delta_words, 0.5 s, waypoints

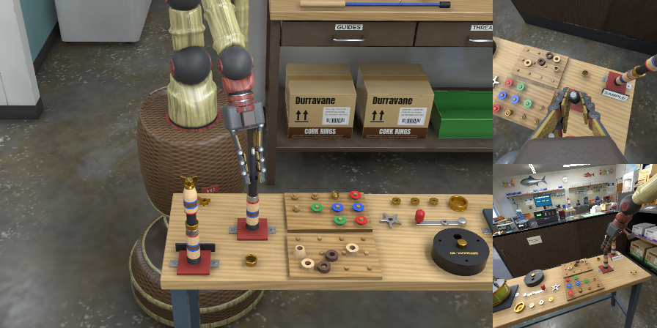R 18 970 1285, 15 89 -42, -94 0 -34, 21. Base. Camera 1153, 0 59 81, 100 0 0

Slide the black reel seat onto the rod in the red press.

R down 2 open 22 B500500500
